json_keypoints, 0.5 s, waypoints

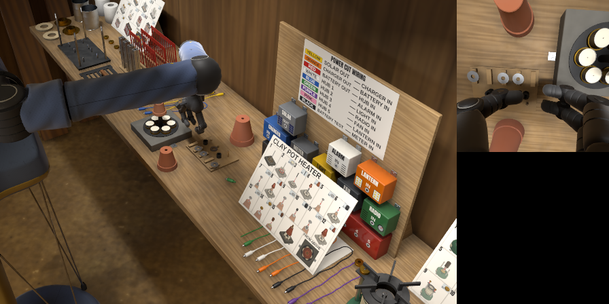R 806 -13 100, 0 0 -100, 2 100 0, 31, tips 0 -28 158, 15 26 160, -15 25 160. Base. Camera -129 -1568 1439, 45 63 -63, 82 -57 1
{"arm": {"points": [806.0, -12.8, 219.6, 805.1, -38.0, 99.6, 806.1, 12.7, 99.7], "thumb": [0.0, -27.6, 158.4], "index": [15.2, 25.7, 159.7], "middle": [-15.2, 25.4, 160.0]}, "base": [0.0, 0.0, 0.000]}

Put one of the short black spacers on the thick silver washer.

{"arm": {"points": [849.4, -34.3, 167.7, 841.5, -58.3, 47.7, 856.8, -10.5, 47.6], "thumb": [0.0, -26.7, 158.4], "index": [15.2, 25.8, 160.0], "middle": [-15.2, 25.1, 160.0]}}
